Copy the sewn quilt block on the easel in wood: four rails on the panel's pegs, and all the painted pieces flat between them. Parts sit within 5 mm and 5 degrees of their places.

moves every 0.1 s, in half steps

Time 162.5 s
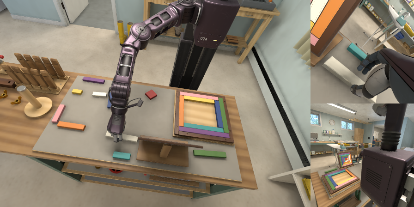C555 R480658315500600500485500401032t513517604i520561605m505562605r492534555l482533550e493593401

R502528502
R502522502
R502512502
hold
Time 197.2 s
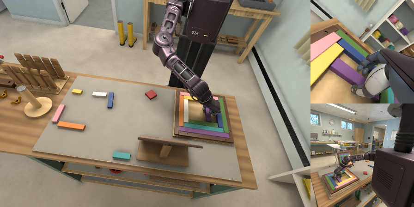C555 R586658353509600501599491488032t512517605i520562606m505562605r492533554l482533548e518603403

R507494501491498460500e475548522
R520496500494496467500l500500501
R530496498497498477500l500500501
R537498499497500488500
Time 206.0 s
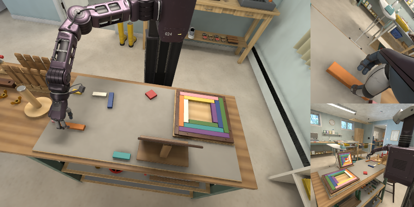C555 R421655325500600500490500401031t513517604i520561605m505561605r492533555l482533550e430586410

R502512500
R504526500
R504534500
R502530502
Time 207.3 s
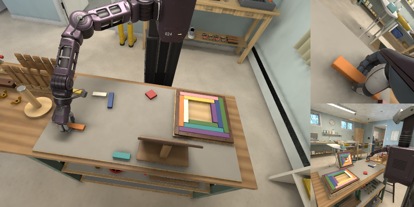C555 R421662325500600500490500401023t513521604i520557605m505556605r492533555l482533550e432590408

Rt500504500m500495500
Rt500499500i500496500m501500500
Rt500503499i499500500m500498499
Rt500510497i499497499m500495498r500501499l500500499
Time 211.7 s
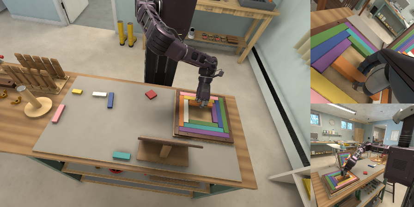C555 R576653362503600501494501400019t513524604i520555605m505555605r491536547l482535543e514581377

Re500502500
hold
hold
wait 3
R500500500
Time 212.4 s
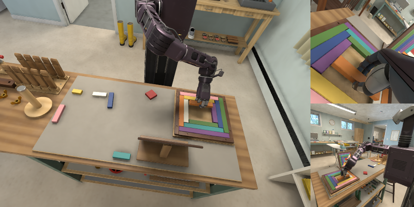C555 R576653362503600501494501400019t513524604i520555605m505555605r491536547l482535543e514581377

hold
hold
hold
R498504504498500502500e496512498
R498508506e494522498
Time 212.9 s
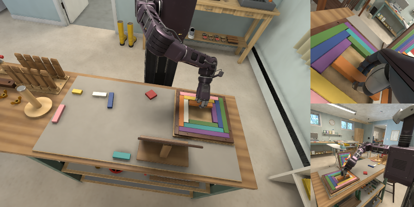C555 R575654362503600500494500400019t513524604i520555605m505555605r491536547l482535543e514582377

R500518506498498500500
R500526504
R500522502
R500516502t501512496i500494498m499493497
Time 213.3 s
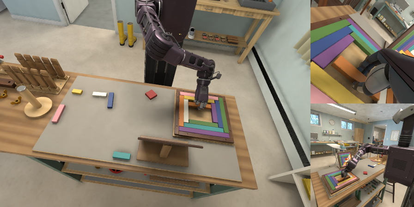C555 R575658362503600500495500400019t513524604i520555605m505555605r491536547l482535543e514586377

R502508502t500504499i500498499m500498499
Rt500499500i500501500m500501500
Rt500497500i500504500m500503500
Rt500495500i500505500m500505500
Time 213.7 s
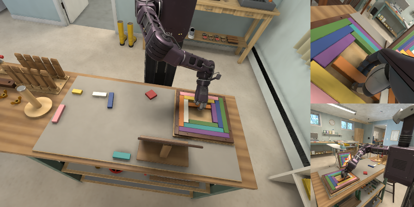C555 R575659362503600500495500400024t513521604i520557605m505557605r491536547l482535543e514587377

Rt500495500i500506500m500506500r500500501l500499503
Ri500503500m500504500r500498505
Rr500499504l501498505
R500500500502502500500l500500503
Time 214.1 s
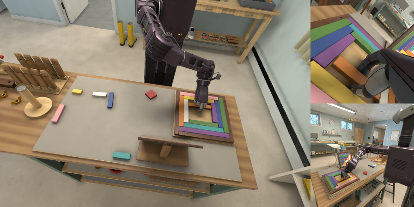C555 R575659362503600500495500400032t513517604i520562605m505561605r492534551l482534547e514587377

R500496500516502500500r500500502l500500502
R500494498532504503500l500500501e494484498
R502492500540506501500r500500502l500500501e496476498
R504492504540506501500l500500501
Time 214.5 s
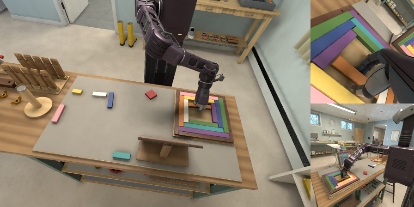C555 R575658363502598520491520402032t513517604i520561605m505561605r492534553l481534548e513585377

R504492514534504501500r500500502
R502496520524500498500
R502496522512500498500l501500501
R502498522r500500501
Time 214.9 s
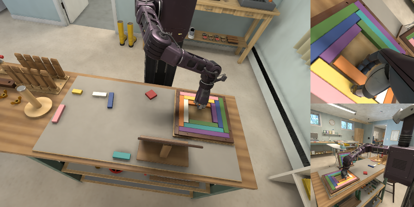C555 R576657366503594534491534406032t513517604i520562605m505562605r492534555l482534549e512586377

R502500516
R502500512l500499500
Rl500499500
Re512480504
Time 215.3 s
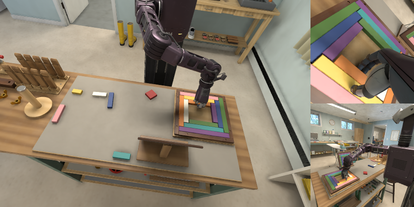C555 R576657368503594534491534406033t513517604i520563605m505563605r492534555l482533549e512585377

Rl500500501
Rm500498500
Re506488502
Ri499498501
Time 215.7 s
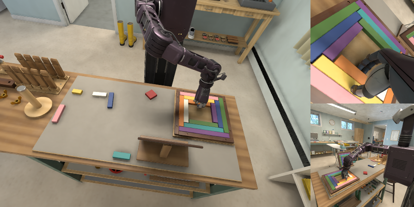C555 R576657368503594534490534406034t513517604i520563605m505563606r492534555l482533550e513583377

hold
Ri499497500m500497499
R502500500
R500500496
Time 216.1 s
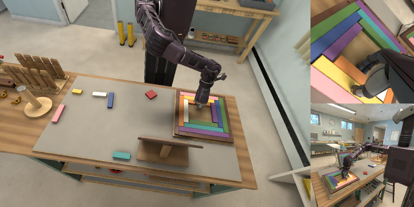C555 R576657367503594534490534406032t513517604i519562606m505562605r492534555l482533550e513582377

R500494494498500500500
R500484496492500502500
R500470500480500502500i501500500m500501500e504482502
R502458508466500503500i501501500e504484502
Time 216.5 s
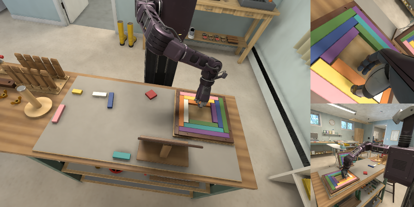C555 R576654366502597525490525404031t513517605i520560605m505560605r492534555l482533550e513581377

R486460506466502503500t500501500e494480500
R458474499480504502500i500501500e482458500
R424492489492508502500e458438499
R394498482496512502500e444426503
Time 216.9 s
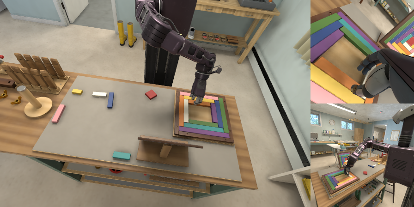C555 R566649365502599512487512402031t513517605i520561605m505561605r492534555l482533550e510573377

R376498480496516502500e420444501
R370498480498518502500e404468500
R370500480498520502500e396486502
R372502480496522502500e400490508
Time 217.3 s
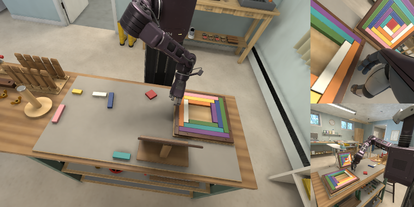C555 R540649361503599510474510404031t513517605i520561605m505561605r492534555l482533550e492565377

R374502482496526502500e402494514
R376502482496528502500e404496520
R374502482496530504500e408500524
R374504482496530504500e407500530
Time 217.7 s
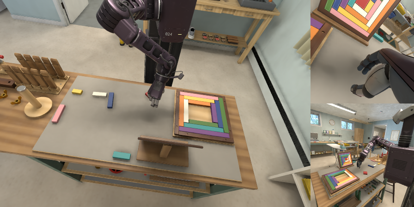C555 R515650357503600506456507410031t513517605i520561605m505561605r492534555l482533550e472564381

R376502482496532504500e411504534
R376502484496534504500e409514540
R376502484496536504500e413516545
R372504484496536504500e423516547
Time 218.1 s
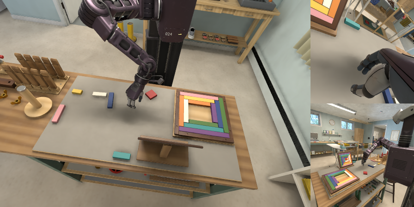C555 R490651353503600503436504423031t513517605i520561605m505561605r492534555l482533550e454567389

R374502482496536504500e433510547
R374502484496538504500e439512547
R376502484496538504500e447512545
R374502484496538504500e449522545
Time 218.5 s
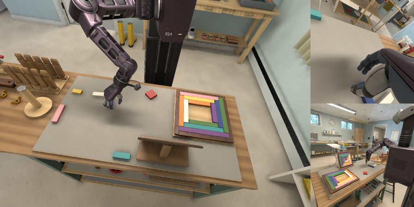C555 R465651349501600501419501441031t513517605i520561605m505561605r492534555l482533550e442569398

R374500484498538504500e453530543
R372502484500540504500e459532539
R374502484500540502500e467534533
R374502484500540502500
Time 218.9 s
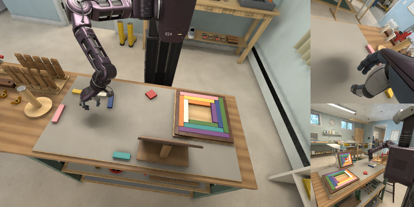C555 R439652346500600500406500465031t513517605i520561605m505561605r492534555l482533550e434575406

R374504486498538502500
R376504486498536502500e492530506
R380506486498534502500e500530494
R384506486500532502500e510526484
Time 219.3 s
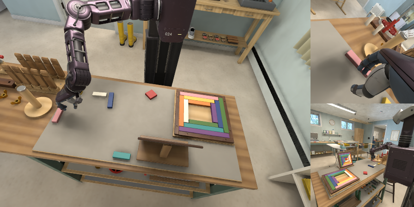C555 R414653343500600500401500489031t513517605i520561605m505561605r492534555l482533550e432580408

R404506486500526502500
R430504489498520502500
R458502493498512502500
hold
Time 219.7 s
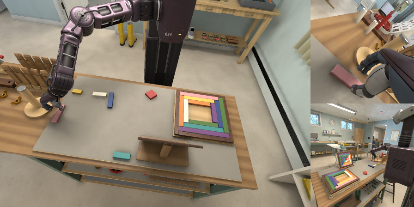C555 R401654341500600500400500502031t513517605i520561605m505561605r492534555l482533550e435584404

R498498500
hold
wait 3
R504498500
hold
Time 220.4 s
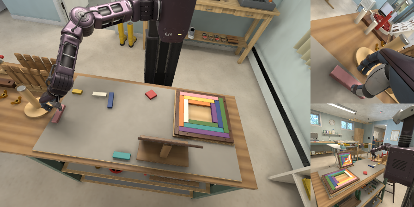C555 R401654341499600500400499502031t513517605i520561605m505561605r492534555l482533550e435584403

R504498502
hold
hold
hold
R502512500500502498500
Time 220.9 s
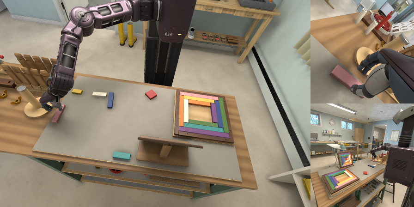C555 R401655341499600500400499502031t513517605i520561605m505561605r492534555l482533550e435584403

R504526500
R504532500
R502528500
R502520502e502524498
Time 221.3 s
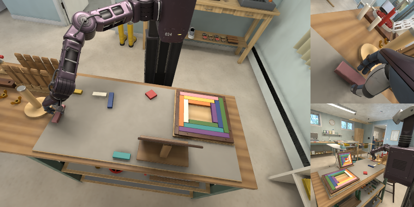C555 R401661340500600500400500503031t513517605i520561605m505561605r492534555l482533550e437587401

R502512502
R500506504
hold
hold
Rt500505500i500495500m500496501
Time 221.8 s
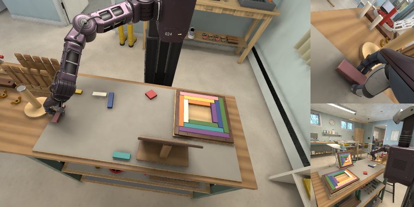C555 R401662341500600500400500503031t513517605i520561605m505561605r492534555l482533550e437590402

hold
Rt500505500i500495500m500496500
Rt500505500i500494500m500494500
Rm500494500
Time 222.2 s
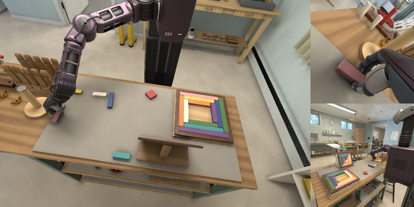C555 R401662341500600500400500503022t513522605i520556606m505557605r492534555l482533550e437590402

Rt500499500i500499500m500497500
Rt500507498i499497499m500498498l501500499
Rt501515496i499494498m500495497r500500498l501500498
R504496502t502521493i499491497m500493496
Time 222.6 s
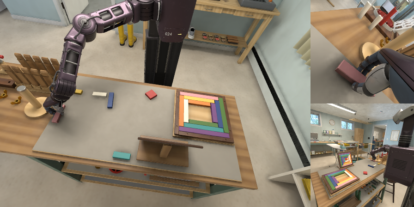C555 R401662341500600500400500503020t513523605i520555606m505555605r492534555l482533550e436589402

R502482502t502519494r500500498l501500498
R502468502i499490497m499491497r500500498l500500498
R508450502i498490497r500500498
R514446502r500500498l500500498
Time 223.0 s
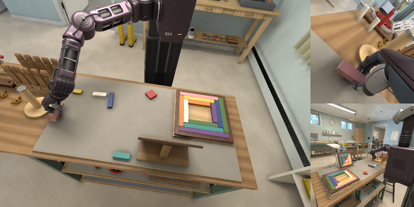C555 R402657341500600500400500503019t513524604i520555605m505555605r492534552l482533547e435587403

R512458502
Rr500500498l500501498
hold
hold
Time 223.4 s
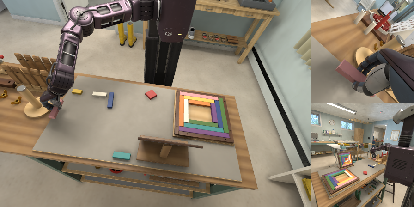C555 R403652341500600500400500503019t513524604i520555605m505555605r492534550l482534545e434585405

Rr500501498l500501498
R506498504500498500500
R526494504500486500500
R552490505500472500500
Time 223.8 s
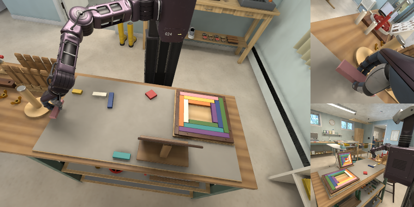C555 R404652341500600500400500500019t513524604i520555605m505555605r492535548l482535543e433584406

R582488507500458500500r500501499l500500499
R600488510500448500500
R610488510500442500500e481488532
R610490510500442498500
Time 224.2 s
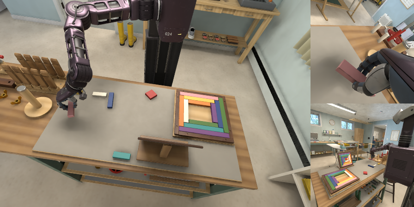C555 R422650342500600500406500467019t513524604i520555605m505555605r492536547l481535543e429582413

R610494508500442498500
R610494508500442498500
R610496508500442500500
R610498510500442500500e504494494
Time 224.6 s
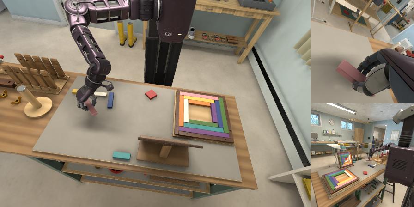C555 R443649344500600500425500433019t513524604i520555605m505555605r492536547l481535543e427582415

R612498508500442498500
R610498508500442498500
R608500510500442498500
R608500510500442500500
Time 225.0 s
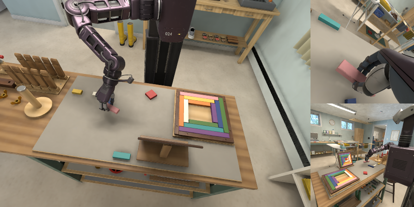C555 R465649345500600500458500409019t513524604i520555605m505555605r492536547l481535543e429581412

R610500508500442500500
R612500508500442500500
R610500508500442498500
R610500508500442498500
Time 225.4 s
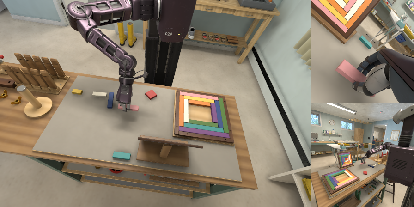C555 R487649347500600500496500400019t513524604i520555605m505555605r492536547l481535543e434581405

R610500508500442498500
R610500510500442500500
R610500510500442500500e549488453
R608500510500442500500
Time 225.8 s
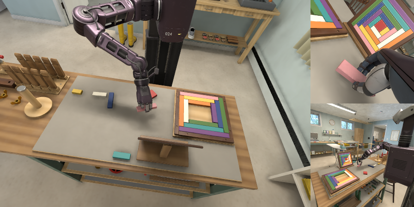C555 R508649348500600500535500406019t513524604i520555605m505555605r492536547l481535543e442580396

R610500508500442498500
R610500508500442498500
R610502508500442498500e575484453
R608504510500442500500e583478455
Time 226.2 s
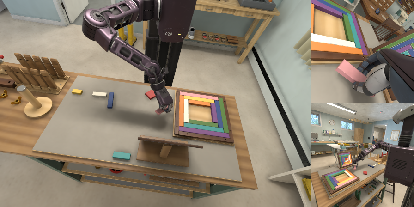C555 R530650350500600501569500428019t513524604i520555605m505555605r492536547l481535542e456577386

R610504510500442500500e595474458
R606506510498444500500e591492464
R592504508498452498500e574506473
R576506507500460498500
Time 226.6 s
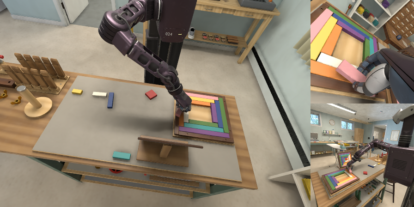C555 R550651351500600500591500458019t513524604i520555605m505555605r492536547l481535542e473575379

R570508505500462500500
R572508507500462500500
R564508507500466500500
R550506507500472500500
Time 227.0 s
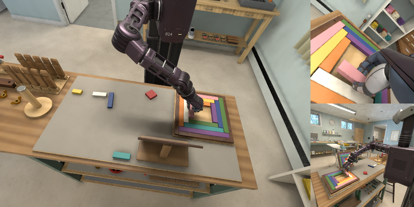C555 R564652352500600501598500482019t513524604i520555605m505555605r492536547l481535542e484582376

R528504504498484500500
hold
R502500504
hold
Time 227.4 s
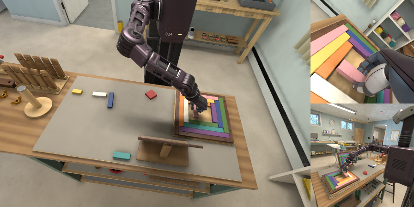C555 R567653352500600500599500489019t513524604i520555605m505555605r492536547l481535542e486585375

hold
R500504500
R498510500502500500500
R498518500
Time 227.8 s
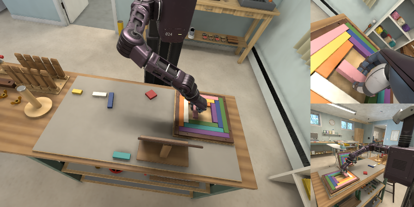C555 R567654352500600501599500489019t513524604i520555605m505555605r492536547l481535542e486586375

R500524502
R502522502t501518495
R502518502t500513496i499492498m500493497
R502508502t500505499i500497499m500498499
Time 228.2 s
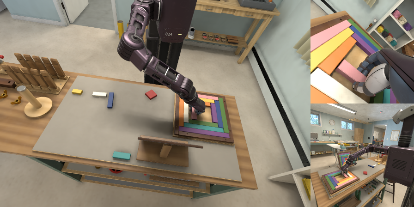C555 R567659352500600501599500489019t512523604i520555605m505555605r492536547l481535542e487589375

Rt500499500i500501500m500501500
Rt501497500i500504500m500503500
Rt501495500i500506500m500505500
Rt500495500i500506500m500506500r500500501l500499503
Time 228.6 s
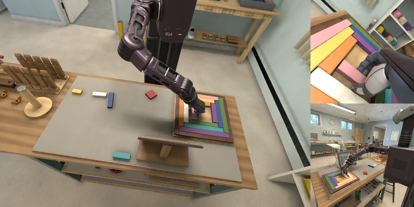C555 R567659352500600501599500489025t513520605i520558605m505558605r492536547l481535542e487589375

Ri500504500m500504500r500498506
Rt500499500l501498505
R502498502500500502500t500499500r500499503l500499502
R504496502502500516500r500500502l500500501e530476497
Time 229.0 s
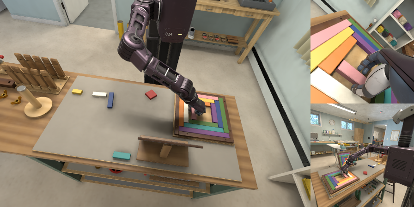C555 R567659352500600501599500489031t513518604i520562606m505562605r492534553l482533547e487589375

R504494502501498530500r500500502l500500501
R504492502501498540500
R500494502501500542500
R492494504503500534500r500500501l500500501
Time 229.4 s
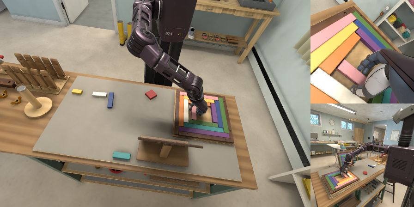C555 R566658352477597503597523490032t513517605i520562605m505562605r492534555l482533548e498583375

R484494504502500524500l500500501
R478498504502500512500l501500502
R480498504500500506500
R486500504
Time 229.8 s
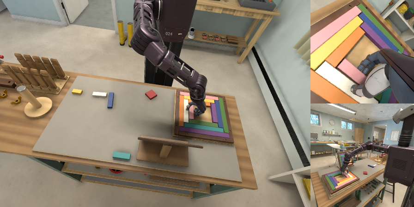C555 R562657353466594504593534490032t513517605i520562606m505562605r492534555l482533549e500581375

R492498504
Ri500499500
Rm500498500
hold
Ri500497500
Ri500497499
R502500502m500497499
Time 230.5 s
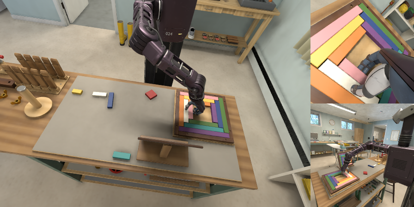C555 R561657353466594504593534490033t513517605i520563605m505563606r492534555l482533550e499580375

R508500502i500497499
R510494502500500496500m500497499
R508484502498500490500
R500470500496500480500i500500501m500500501
